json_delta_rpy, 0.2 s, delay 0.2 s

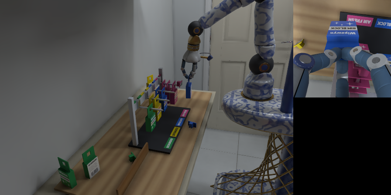R 402 82 227, 12 -5 -99, 41 91 1, 1, tips 0 -8 146, 6 3 146, -9 5 147. Base. Camera 143 1259 673, 37 -83 -42, -93 -37 -7

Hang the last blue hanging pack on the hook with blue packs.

{"arm": {"position": {"x": 10.6, "y": 46.2, "z": -6.5}, "rotation": {"roll": 0.6, "pitch": -0.3, "yaw": -2.1}}}
